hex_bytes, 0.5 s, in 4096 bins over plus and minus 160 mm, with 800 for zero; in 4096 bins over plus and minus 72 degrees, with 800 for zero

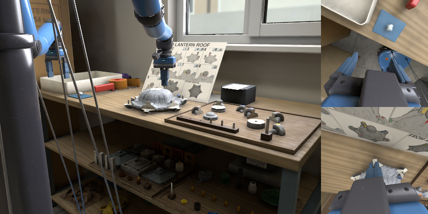R 18 215 1262, 0 100 0, 96 0 -29, 5. L -491 176 1285, 0 100 0, 90 0 -44, 94. Base. Camera 296, 0 25 97, 100 1 0

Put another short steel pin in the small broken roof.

7657F695A800800800FFF800800800800800800000800800800
